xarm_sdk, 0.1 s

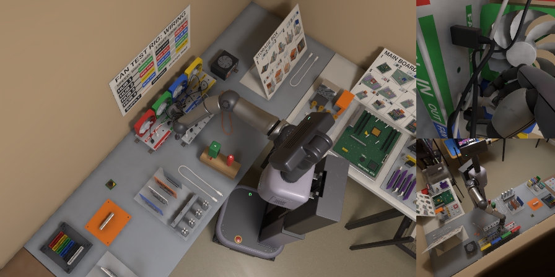R 582 -304 854, -23 -65 -72, 94 -34 1, 9, tips 15 24 91, 15 55 91, 5 37 62, -9 34 56. Base. Camera 286 414 2443, 7 -36 -93, -95 -29 5
arm.set_servo_cartesian([581.6, -304.2, 854.4, 179.1, 43.8, 69.3])
arm.set_gripper_position(100)
arm.move_thumb(14.6, 23.7, 90.6)
arm.move_index(14.9, 54.6, 91.4)
arm.move_middle(5.3, 36.9, 62.5)
arm.move_ring(-8.5, 33.8, 55.9)
base.move(0.0, 0.0, 0.0)

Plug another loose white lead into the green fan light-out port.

arm.set_servo_cartesian([581.9, -304.0, 856.9, 179.9, 35.0, 69.8])
arm.set_gripper_position(91)
arm.move_thumb(14.4, 24.8, 90.5)
arm.move_index(14.8, 54.4, 91.6)
arm.move_middle(5.3, 37.0, 62.7)
arm.move_ring(-8.5, 33.8, 56.0)
base.move(-0.2, 0.0, 0.0)
